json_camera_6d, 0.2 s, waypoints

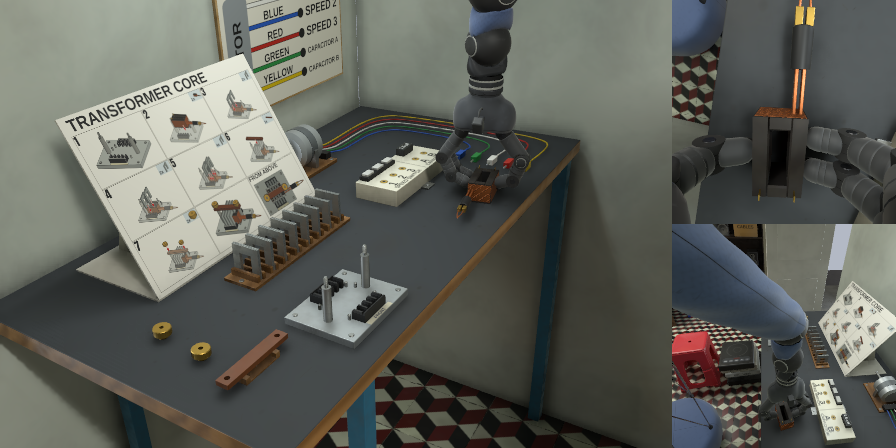R 273 -77 1309, 5 89 46, -92 -14 36, 42, tips 0 -37 161, 15 27 161, -15 27 160. Camera 1390, -5 -89 -46
{"arm": {"position": [0.273, -0.077, 1.309], "rotation": [-0.387, 0.442, -0.809, -0.921, -0.141, 0.363], "gripper": 0.042, "thumb": [0.000, -0.037, 0.161], "index": [0.015, 0.027, 0.161], "middle": [-0.015, 0.027, 0.160]}}

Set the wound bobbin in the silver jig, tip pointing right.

{"arm": {"position": [0.274, -0.077, 1.309], "rotation": [-0.387, 0.442, -0.809, -0.921, -0.141, 0.363], "gripper": 0.039, "thumb": [0.000, -0.033, 0.158], "index": [0.015, 0.026, 0.159], "middle": [-0.015, 0.026, 0.159]}}
